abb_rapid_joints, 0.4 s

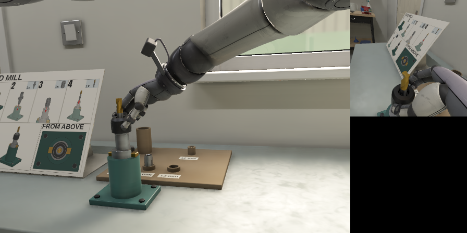R joints 86 74 80 109 -47 -44 -14, 424 -119 948, -39 51 -76, 79 61 1, 32, tips 13 16 104, 21 60 106, 5 61 105, -8 36 47. Torso joints 782. Base. Camera -113 -314 1051, 97 16 -17, 16 -99 -4
MoveAbsJ [85.9,73.5,79.8,109.0,-46.9,-44.4,-13.6], vmax, fine, tool0;
g_MoveTo 31.7;
Set_thumb [13.2,16.4,104.4];
Set_index [20.5,60.3,105.7];
Set_middle [5.1,61.2,105.2];
Set_ring [-8.2,35.7,47.0];
Set_torso [782.4];
Set_base [0.0,0.0,0.0];

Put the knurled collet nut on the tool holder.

MoveAbsJ [90.0,80.8,73.6,121.0,-66.9,-29.0,14.4], vmax, fine, tool0;
g_MoveTo 17.1;
Set_thumb [14.5,38.0,99.0];
Set_index [19.0,50.0,103.3];
Set_middle [4.6,50.9,102.2];
Set_ring [-8.2,35.7,46.9];
Set_base [0.1,0.0,0.0];
